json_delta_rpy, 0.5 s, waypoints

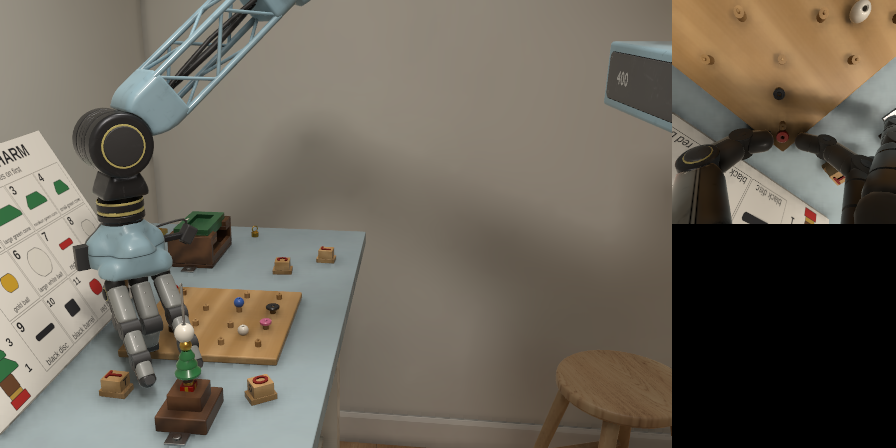R 792 -45 816, -2 2 -100, -62 79 3, 25, tips 0 -25 158, 30 125 157, 0 23 160, -30 122 160. Base. Camera 482 778 1261, 4 -95 -31, -100 -4 0

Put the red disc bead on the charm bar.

{"arm": {"position": {"x": -0.2, "y": -0.7, "z": -3.0}, "rotation": {"roll": 0.0, "pitch": -0.1, "yaw": 0.0}, "grip": 0.11, "thumb": {"thumb_x": 0.0, "thumb_y": 3.8, "thumb_z": -0.1}, "index": {"index_x": 0.0, "index_y": -0.2, "index_z": 0.2}, "middle": {"middle_x": 0.0, "middle_y": -4.7, "middle_z": -0.1}, "ring": {"ring_x": 0.0, "ring_y": 3.7, "ring_z": -3.6}}}
